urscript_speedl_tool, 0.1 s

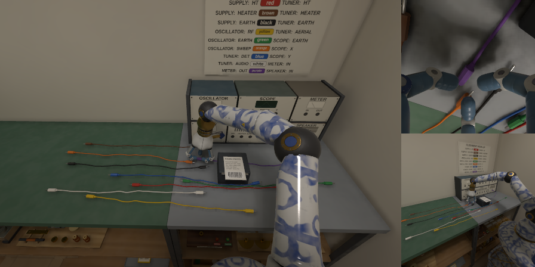R -6 598 564, -14 99 1, -10 0 -99, 25, tips 0 -21 133, 17 10 133, -18 10 133. Base. Head 1 39. Camera 619, 0 63 78, 100 0 0

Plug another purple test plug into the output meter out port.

speedl(in_tool([0.000, 0.001, 0.054, 0.00, 0.00, 0.00]), a=5)
rq_move(201)
set_thumb([0.000, 0.000, 0.000])
set_index([0.000, 0.000, 0.000])
set_middle([0.000, 0.000, 0.000])
set_base([0.000, 0.000, 0.00])
set_head([0.00, 0.00])
